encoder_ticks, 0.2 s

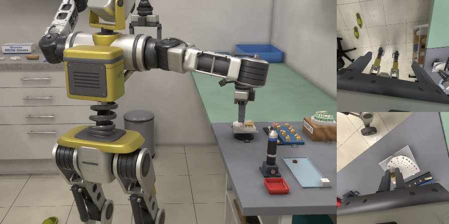R joints 102 110 -113 124 -100 83 -74, 250 -450 86, 0 0 -100, 100 -1 0, 14. L joints 122 12 -96 86 121 -93 73, 404 -3 334, 0 0 -100, 0 -100 0, 110. Torso joints 416. Base. Camera -1240 -626 612, 90 29 -32, 30 -95 0
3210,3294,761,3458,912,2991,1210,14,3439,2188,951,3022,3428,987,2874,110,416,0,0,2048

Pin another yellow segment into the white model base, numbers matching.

3207,3293,757,3456,909,2983,1211,9,3439,2188,951,3022,3428,987,2874,110,416,0,0,2048
